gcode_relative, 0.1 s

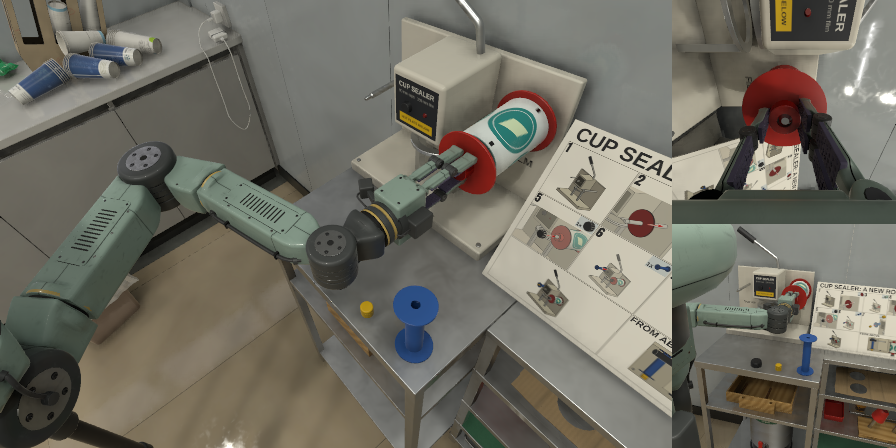R 887 -90 1014, 100 3 0, 0 0 100, 36. Base. Camera 509 -387 1446, 30 59 -75, 81 -58 -13

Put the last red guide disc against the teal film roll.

G91 G1 X3.8 Y0.2 Z0.0 A0.0 B0.0 C0.0 S26.2
